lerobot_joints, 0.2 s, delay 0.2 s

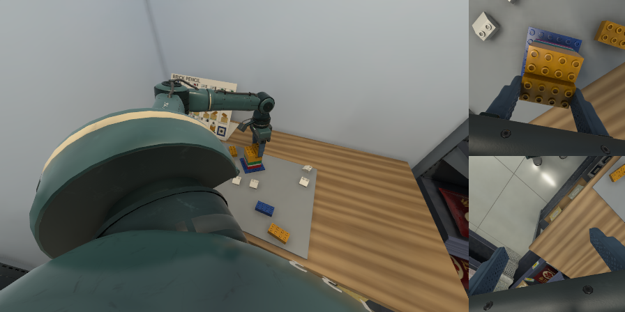R joints 112 35 -80 113 -63 103 -97, 346 -102 388, 0 0 -100, 0 100 0, 110. L joints 63 76 -75 86 85 -79 -6, 428 493 105, -1 -1 -100, 27 96 -1, 63. Torso joints 500. Base. Head 60 43. Camera 70 72 573, 36 63 -69, 87 -50 0
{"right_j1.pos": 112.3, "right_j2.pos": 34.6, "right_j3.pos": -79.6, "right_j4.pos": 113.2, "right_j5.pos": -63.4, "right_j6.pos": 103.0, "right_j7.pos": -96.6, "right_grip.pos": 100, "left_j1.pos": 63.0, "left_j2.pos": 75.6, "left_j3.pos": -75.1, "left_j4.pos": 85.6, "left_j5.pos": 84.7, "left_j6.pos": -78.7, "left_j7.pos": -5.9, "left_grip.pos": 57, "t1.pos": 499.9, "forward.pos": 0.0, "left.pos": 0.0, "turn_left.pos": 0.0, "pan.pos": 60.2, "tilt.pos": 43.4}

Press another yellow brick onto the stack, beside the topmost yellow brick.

{"right_j1.pos": 112.3, "right_j2.pos": 34.6, "right_j3.pos": -79.6, "right_j4.pos": 113.2, "right_j5.pos": -63.4, "right_j6.pos": 103.0, "right_j7.pos": -96.6, "right_grip.pos": 100, "left_j1.pos": 62.6, "left_j2.pos": 76.0, "left_j3.pos": -75.2, "left_j4.pos": 86.5, "left_j5.pos": 84.2, "left_j6.pos": -78.0, "left_j7.pos": -5.3, "left_grip.pos": 48, "t1.pos": 499.9, "forward.pos": -0.1, "left.pos": 0.0, "turn_left.pos": 0.0, "pan.pos": 60.0, "tilt.pos": 43.4}
